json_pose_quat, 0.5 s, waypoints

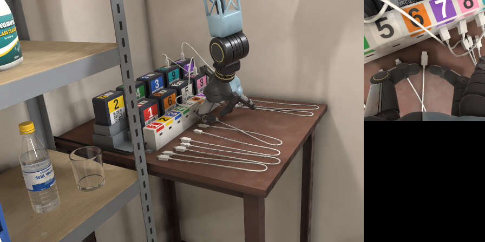R 625 -261 16, 30 -33 -90, -54 -83 13, 19, tips 0 -22 158, 30 125 157, 0 20 160, -30 124 157. Base. Camera 191 823 484, 43 -82 -37, -90 -43 -9
{"arm": {"position": [0.625, -0.261, 0.016], "rotation": [0.121, 0.937, -0.263, 0.194], "gripper": 0.019, "thumb": [0.000, -0.022, 0.158], "index": [0.030, 0.125, 0.157], "middle": [0.000, 0.020, 0.160], "ring": [-0.030, 0.124, 0.157]}, "base": [0.000, 0.000, 0.000]}

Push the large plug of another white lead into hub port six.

{"arm": {"position": [0.627, -0.263, 0.006], "rotation": [0.124, 0.936, -0.264, 0.194], "ring": [-0.030, 0.125, 0.157]}}
